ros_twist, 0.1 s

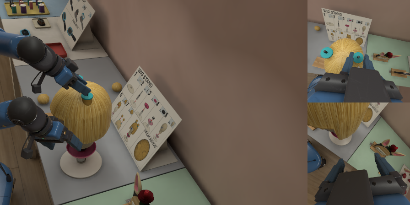R 551 -392 1049, 47 24 -85, 84 -42 35, 94. L 611 -262 1188, 67 20 -71, 28 -96 -1, 32. Base. Camera 582 -1152 1826, 24 76 -60, 97 -19 15

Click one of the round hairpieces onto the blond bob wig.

right_twist: {linear: {x: 0.000, y: 0.000, z: 0.000}, angular: {x: 0.00, y: 0.00, z: 0.00}}
right_gripper: {position: 0.094}
left_twist: {linear: {x: -0.076, y: 0.010, z: 0.052}, angular: {x: -0.49, y: 0.26, z: -0.43}}
left_gripper: {position: 0.039}
cmd_vel: {linear: {x: 0.000, y: 0.000}, angular: {z: 0.00}}
